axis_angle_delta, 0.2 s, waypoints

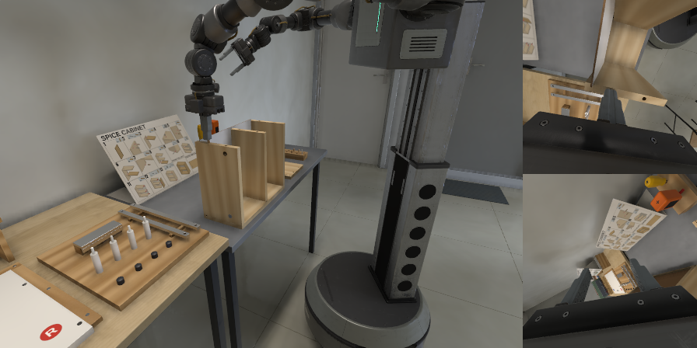R 618 -350 1224, 75 34 -57, -52 -24 -82, 70. L 645 159 1047, 2 0 -100, -87 49 -1, 0. Base. Camera 485 992 1279, 0 -92 -40, -100 1 -3

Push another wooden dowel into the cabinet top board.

right position: 0.1 0.0 -0.1
left position: 0.0 0.1 -2.1; rotation: -0.37 0.58 0.73 0.9; gripper: 0.0
base: 0.0 0.0 0.0
